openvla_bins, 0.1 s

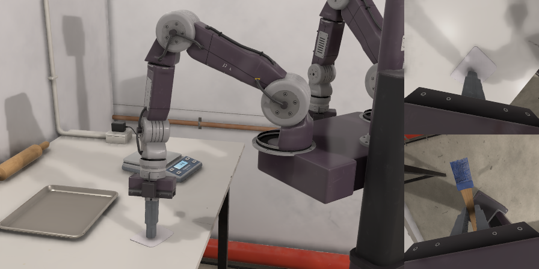R 371 56 1549, -1 95 32, 98 7 -20, 18. L -129 248 1191, -4 99 12, 99 6 -15, 0. Camera 632, 1 -95 -32

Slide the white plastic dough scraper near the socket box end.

128 128 128 128 128 128 0 133 125 136 128 124 127 1
